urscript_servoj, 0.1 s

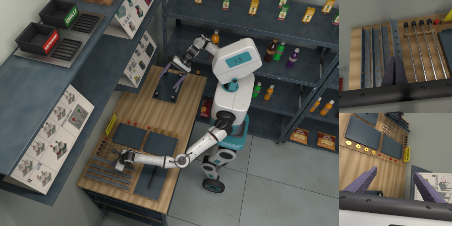R joints 95 30 -59 115 -100 84 -14, 466 11 356, 49 51 -71, 83 -2 56, 107. L joints 63 54 -52 50 -105 58 -12, 668 549 66, 57 -1 -82, 0 -100 1, 3. Torso joints 391. Base. Camera 97 1101 1727, 17 -52 -83, -95 -30 -1
servoj([1.6662, 0.5274, -1.0298, 2.0017, -1.7440, 1.4581, -0.2367]) # right
rq_move(41) # right
servoj([1.0965, 0.9453, -0.9010, 0.8759, -1.8279, 1.0077, -0.2025]) # left
rq_move(249) # left
set_torso([0.391])
set_base([0.000, 0.000, 0.0000])

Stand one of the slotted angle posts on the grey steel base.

servoj([1.6460, 0.5228, -1.0228, 2.0209, -1.7834, 1.4411, -0.0585]) # right
rq_move(99) # right
servoj([1.1204, 0.9804, -0.8843, 0.9701, -1.8111, 1.0804, -0.0720]) # left
rq_move(255) # left
